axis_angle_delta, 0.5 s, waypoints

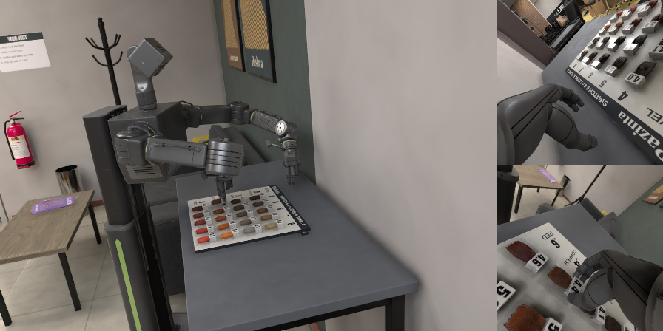R 256 58 31, 0 0 -100, -35 94 0, 22, tips 12 20 105, 21 55 105, 5 55 105, -9 36 47, -18 36 43. L 505 148 53, 0 0 -100, -17 98 0, 52, tips 12 -7 105, 20 -71 105, 5 -72 105, -8 -34 55, -18 -33 50. Base. Camera 604 -1287 602, -16 94 -31, 98 14 -11

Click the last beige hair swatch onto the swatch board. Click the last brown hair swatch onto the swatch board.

right position: 0.0 -0.1 -1.4; rotation: -0.03 -0.07 1.00 0.4; gripper: 0.8; thumb: 0.3 3.2 -1.3; index: -0.3 -1.7 -0.6; middle: -0.1 -1.5 -0.7; ring: 0.0 0.0 0.0; little: 0.0 0.0 0.0
left position: 0.0 0.0 0.0; rotation: -0.06 -0.65 0.75 0.5; gripper: 5.3; thumb: 0.0 0.0 0.0; index: 0.0 0.0 0.0; middle: 0.0 0.0 0.0; ring: 0.0 0.0 0.0; little: 0.0 0.0 0.0
base: 0.0 0.0 0.0
